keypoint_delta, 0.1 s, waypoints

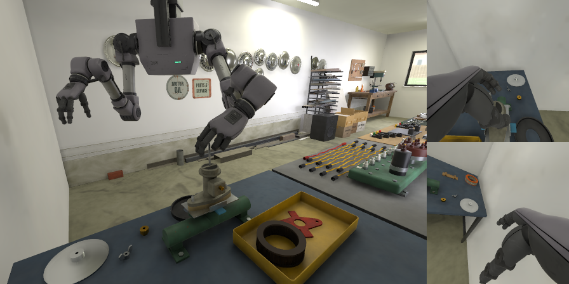R -533 138 790, 0 100 0, -10 0 -99, 96, tips 15 -12 123, 26 106 124, 5 106 125, -11 40 66, -27 38 59. L -19 191 559, -43 87 23, 56 6 83, 54, tips 15 -11 124, 23 -79 126, 5 -81 125, -11 -40 66, -27 -38 59. Base. Camera 466, 0 30 96, 100 1 0

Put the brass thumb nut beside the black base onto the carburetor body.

R501500500498500501497500501t500500500i500499501m500500500r500500500l500500500 L492467538494504483518509492t500494500i500504500m500507500r500499499l500500500 B500500500
